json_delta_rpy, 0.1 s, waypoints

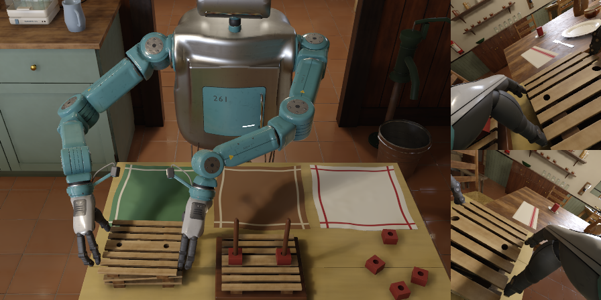R 630 -342 859, 1 24 -97, 100 -8 -1, 92, tips 15 -8 124, 21 97 127, 4 101 125. L 637 -129 859, 0 -24 -97, -100 -2 1, 94, tips 14 7 124, 21 -102 125, 4 -102 126. Base. Camera 1398 -28 1779, -78 0 -62, 0 100 0

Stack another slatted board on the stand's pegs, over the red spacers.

{"right": {"position": {"x": 0.1, "y": 6.3, "z": 0.0}, "thumb": {"thumb_x": 0.1, "thumb_y": 0.8, "thumb_z": 0.0}, "index": {"index_x": 1.0, "index_y": 5.0, "index_z": -2.0}, "middle": {"middle_x": 0.0, "middle_y": 0.2, "middle_z": 0.0}}, "left": {"position": {"x": -0.9, "y": -6.6, "z": 0.1}, "rotation": {"roll": 0.0, "pitch": -0.1, "yaw": 0.6}, "thumb": {"thumb_x": 1.0, "thumb_y": 1.0, "thumb_z": 0.0}, "index": {"index_x": 0.1, "index_y": 0.6, "index_z": 0.0}, "middle": {"middle_x": 0.1, "middle_y": 0.5, "middle_z": 0.0}}}
